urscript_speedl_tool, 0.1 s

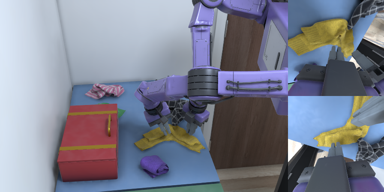R 174 832 952, -10 99 10, -69 -14 71, 4. L 76 833 955, 37 93 7, 91 -37 19, 6. Base. Camera 890, -1 57 82, 100 2 0

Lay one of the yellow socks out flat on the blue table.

speedl(in_tool([0.015, -0.028, 0.049, 0.00, 0.00, 0.00]), a=5) # right
rq_move(235) # right
speedl(in_tool([0.000, -0.018, 0.056, 0.00, 0.00, 0.00]), a=5) # left
rq_move(234) # left
set_base([0.000, 0.000, 0.00])
